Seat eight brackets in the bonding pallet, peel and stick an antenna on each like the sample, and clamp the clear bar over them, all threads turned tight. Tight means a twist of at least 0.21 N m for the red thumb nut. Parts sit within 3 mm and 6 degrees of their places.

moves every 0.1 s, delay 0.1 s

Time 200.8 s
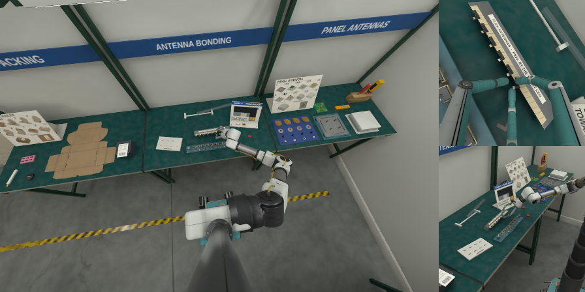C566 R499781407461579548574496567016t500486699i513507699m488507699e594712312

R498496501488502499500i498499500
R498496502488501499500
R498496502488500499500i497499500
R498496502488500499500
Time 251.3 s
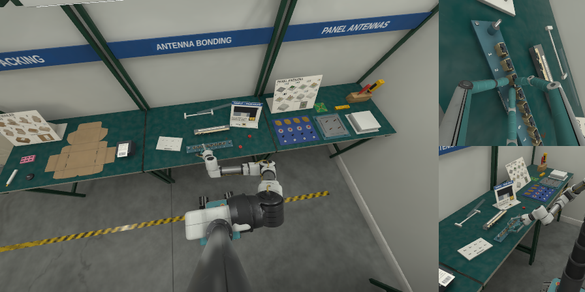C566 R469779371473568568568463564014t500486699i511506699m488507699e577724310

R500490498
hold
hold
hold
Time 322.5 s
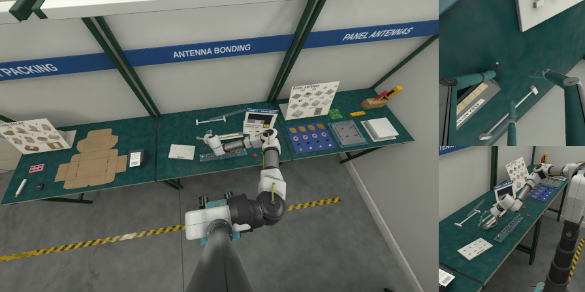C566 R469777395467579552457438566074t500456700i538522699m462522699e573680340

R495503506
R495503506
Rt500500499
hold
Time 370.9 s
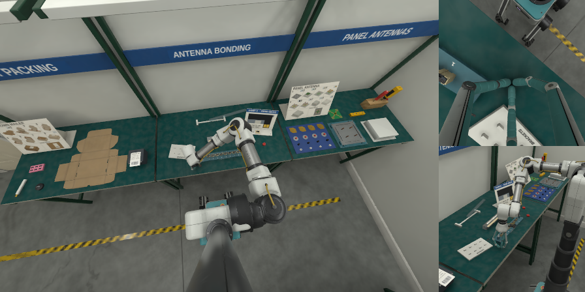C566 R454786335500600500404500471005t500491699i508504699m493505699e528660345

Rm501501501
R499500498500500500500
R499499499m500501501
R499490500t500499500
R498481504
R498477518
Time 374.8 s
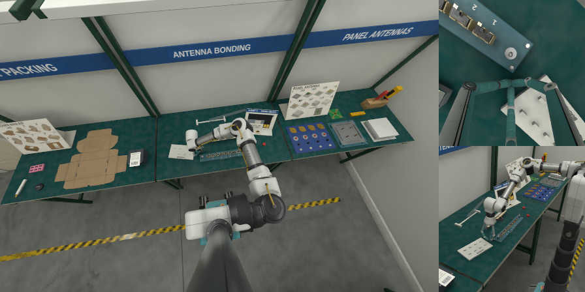C566 R455786363499600500403500475000t500493698i505503698m493502698e530662345

R496500488t500503499m506499498
R497500490t500504499i495497498m507498498
Rt500503499i497498498m506499498
Rt500502499i499499499m505500499
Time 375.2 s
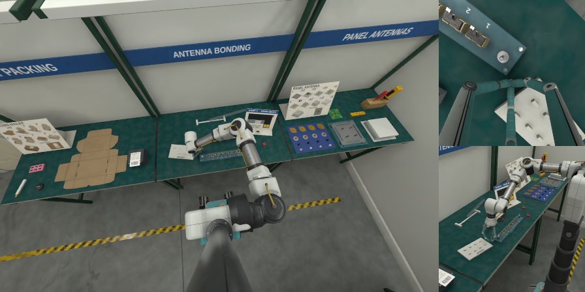C566 R454786360500600500403500474000t500493698i504503698m492501698e529662345

Rt500501500m504501500
hold
Rt500504499i497498499m504499499
Rt500503499i498499499m503500499
R498501495i499499500m502501500
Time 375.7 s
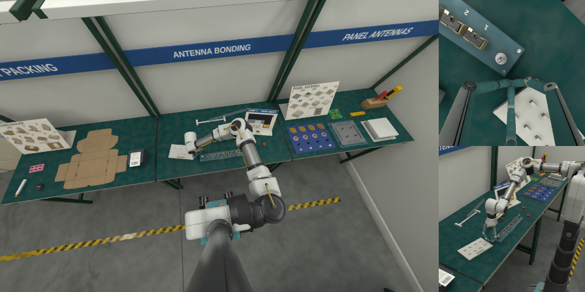C566 R454786359500600500403500474000t500492699i505502698m494502698e529662345

R497501492t500501500i499500500m501501500
R497501489
R497501487i499500500
R497501486500498500500
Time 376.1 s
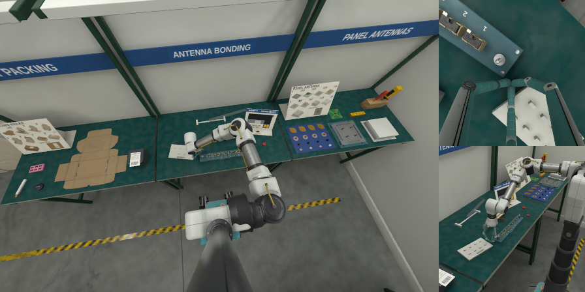C566 R454786358500600500403500474001t500491699i505503698m494502699e529662345

R498501486500497500500t500501500i503502501m498502501
R498501485499496500500e498499500
R499501487500495500500e498498500
R500501488500495500500m499502501
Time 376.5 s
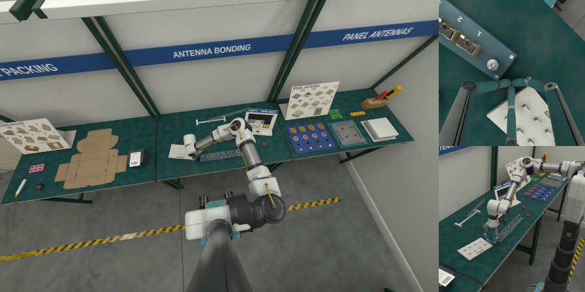C566 R454786354500600500404500472003t500492699i506504699m493503699e529661345

R500501487500495500500t500500501
R500501487i502501501m500502501
R500501488499497500500
R500502490t500499500i500500501m500502500
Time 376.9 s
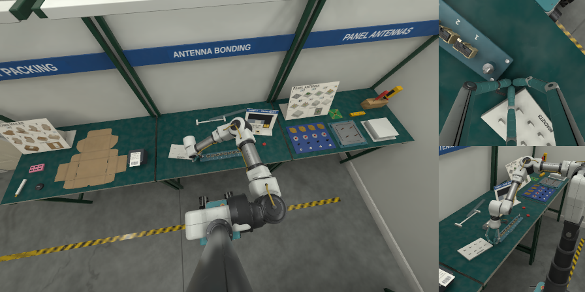C566 R453786351500600501406500467005t500492700i508505699m492504700e528660345

Ri500499500m501502500
Ri501500500
Ri502501500
hold
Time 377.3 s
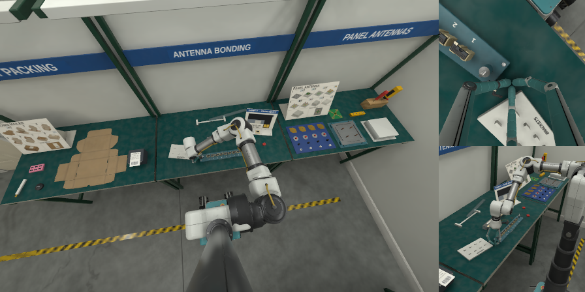C566 R453786349499600500406499466004t500492699i507504699m492504699e529660345

Rt500499500
R500501499500500499500t500497500i501501500m499502500
R501496505500501499500t500497501
R501492512500502499500t500497501i502501501m499502501
R502491523500504500500
R502494529500505500500t500500499m500499500
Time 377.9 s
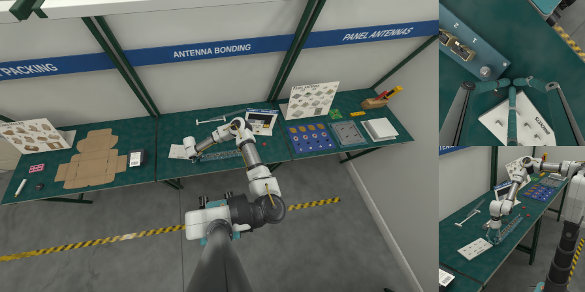C566 R454786350500600500406500466008t500489700i509505699m491506699e529660345

R502500527500505500500t500501500i499500500
R501504520500504500500t500501500e498505499
R500506511
R500505504
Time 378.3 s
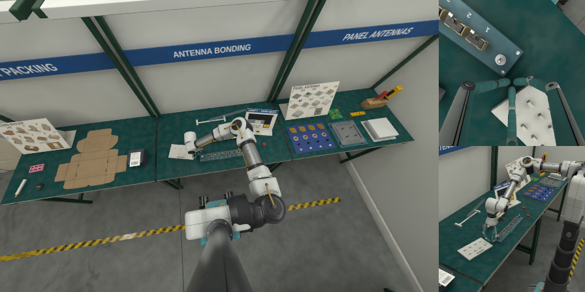C566 R454785358500600499404500471008t500489700i509505700m491506700e530661345

R498503497501501500500
R498501493501502500500
R497501490
R497501488i501500500
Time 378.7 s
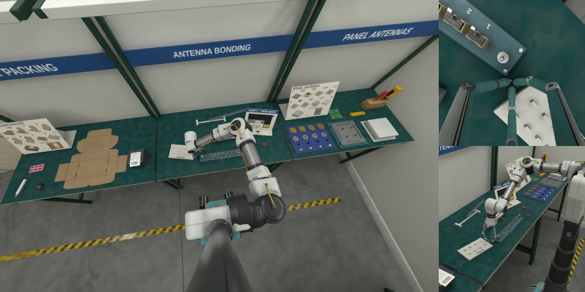C566 R454786360500600500404500473008t500489700i508505700m491505700e529661345

R497501487
R497501486500499500500
R497502485499498500500t500502499m506502499
R498502484499496500500m509503499
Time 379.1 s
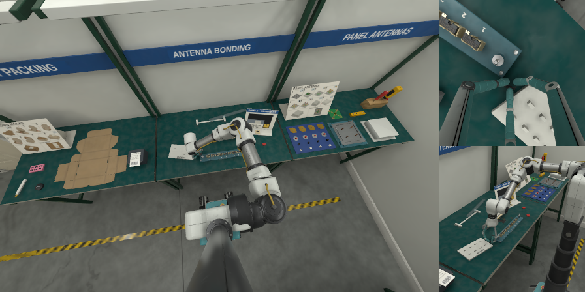C566 R454786357500600501403500474013t500488700i509505700m485503700e529661345

R498502486t500504499m512503498
Rt500501500m506502499
Rm503501500
Rt500499501i502501501m498499501
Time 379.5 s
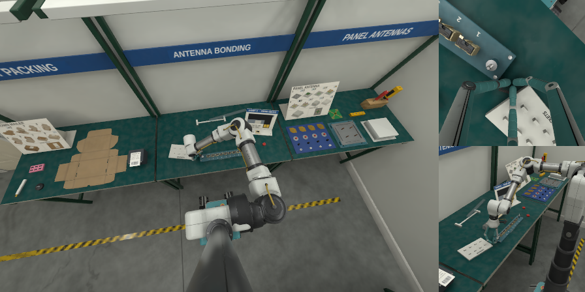C566 R453786354500600500404500471005t500491699i508504699m494506699e529661345

Rm496498501
hold
R500500499t500498500i503502501m497500500
R501496504t500497500
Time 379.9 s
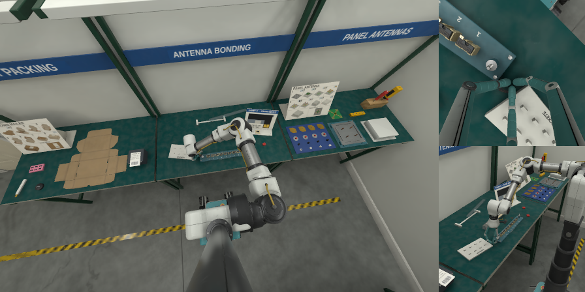C566 R453786354500600500404500471006t500491700i508505699m492505699e529661345

R502493511
R502493516500501500500t500499500
R502497518i500500499
R501500513t500501500i499499499
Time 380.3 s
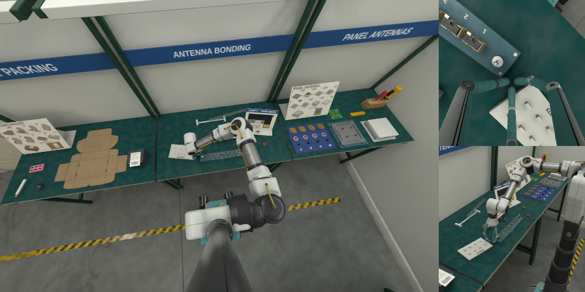C566 R454785357500600500404500471011t500488700i511506700m491505699e529660345

hold
hold
hold
hold
R500500499
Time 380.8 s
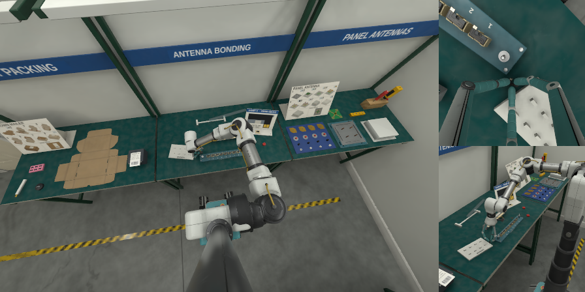C566 R454785360500600500404500471009t500489700i510506699m491505699e530661345

R500501500
R500503500
R499503499
R499502497500501500500
R498501495
